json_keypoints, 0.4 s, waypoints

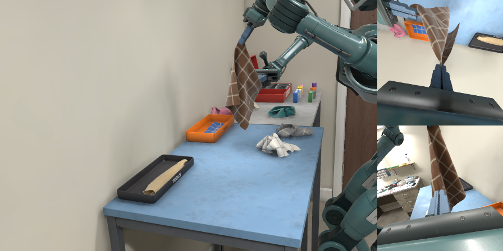R 461 -44 248, 12 99 -6, 99 -12 -1, 2. L 487 78 415, 59 -9 -81, 9 99 -4, 2. Base. Camera 125 1398 499, 40 -87 -28, -92 -40 -7
{"right": {"points": [447.1, -162.6, 255.4, 450.4, -42.4, 247.8, 472.1, -45.0, 247.6]}, "left": {"points": [417.1, 88.0, 512.2, 488.4, 88.5, 415.1, 486.4, 66.8, 415.9]}, "base": [0.0, 0.0, 0.000]}

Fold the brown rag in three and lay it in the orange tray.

{"right": {"points": [449.6, -140.9, 238.9, 447.5, -20.6, 232.8, 467.4, -22.0, 232.6]}, "left": {"points": [406.9, 103.9, 500.0, 493.1, 81.7, 418.9, 486.5, 62.8, 419.6]}, "base": [0.0, 0.2, 0.000]}
